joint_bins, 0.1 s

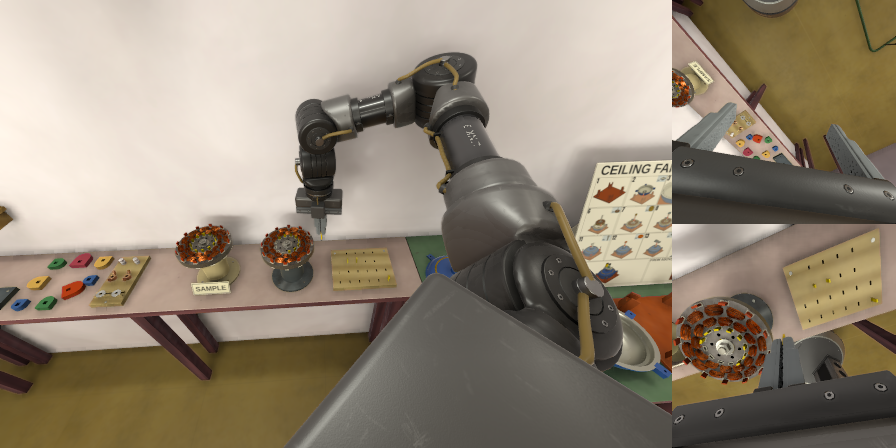R joints 111 52 -120 108 -74 8 13, 484 -392 203, 0 0 -100, -76 -65 0, 2. L joints 138 10 -138 67 -82 57 129, 583 246 498, 0 0 -100, 0 100 0, 110. Torso joints 789. Base. Head -46 43. Camera 108 -60 690, 51 -53 -68, -72 -69 0

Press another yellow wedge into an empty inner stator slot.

131 114 122 117 133 135 134 0 128 128 128 128 128 128 128 255 128 128 128 128 128 128
